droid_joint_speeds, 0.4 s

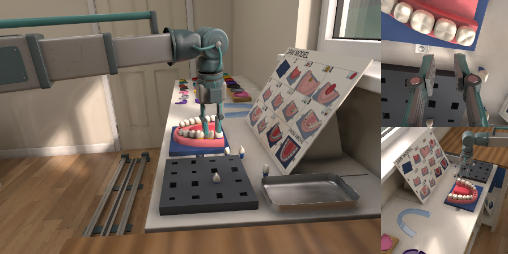R joints 69 91 105 105 5 -89 100, 311 -626 84, 10 0 -100, 18 -98 2, 24. Torso joints 610. Base. Camera -336 -573 338, 93 1 -36, -1 -100 -6

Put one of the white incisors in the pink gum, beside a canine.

[0.11, -0.07, 0.016, 0.016, 0.07, 0.08, 0.26, 0.75, 0.000, 0.000, 0.000, 0.000]
